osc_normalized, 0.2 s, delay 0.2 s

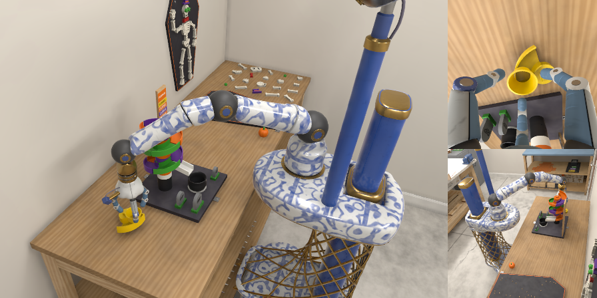R 548 387 82, -1 0 -100, 71 -70 -1, 68, tips 0 -41 146, 37 21 147, -36 21 146. Base. Camera -28 1091 999, 28 -75 -59, -93 -38 5

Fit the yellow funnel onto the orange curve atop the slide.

[-0.001, 0.000, -0.011, 0.000, 0.000, 0.000, 0.22, 0.000, 0.015, 0.000, -0.013, -0.011, 0.000, 0.013, -0.007, 0.000, 0.000, 0.000, 0.000]
